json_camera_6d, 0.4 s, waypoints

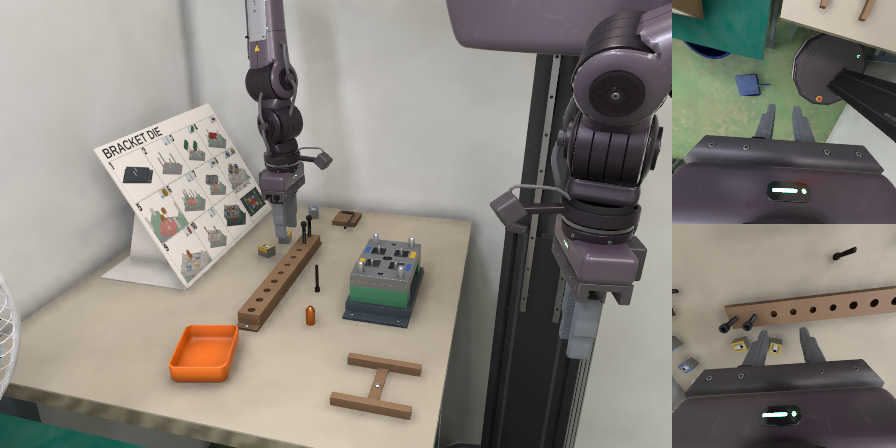R -99 4 1126, 2 92 39, -30 38 -87, 44. L 251 119 591, 1 92 39, 14 -39 91, 24. Camera 531, -1 -92 -39
{"right": {"position": [-0.099, 0.004, 1.126], "rotation": [0.954, 0.100, -0.284, -0.300, 0.380, -0.875], "gripper": 0.044}, "left": {"position": [0.251, 0.119, 0.591], "rotation": [-0.990, -0.049, 0.129, 0.138, -0.389, 0.911], "gripper": 0.024}}

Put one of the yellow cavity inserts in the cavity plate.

{"right": {"position": [-0.142, 0.009, 1.173], "rotation": [0.787, 0.227, -0.573, -0.616, 0.325, -0.718], "gripper": 0.044}, "left": {"position": [0.251, 0.119, 0.592], "rotation": [-0.990, -0.050, 0.128, 0.138, -0.390, 0.910], "gripper": 0.024}}
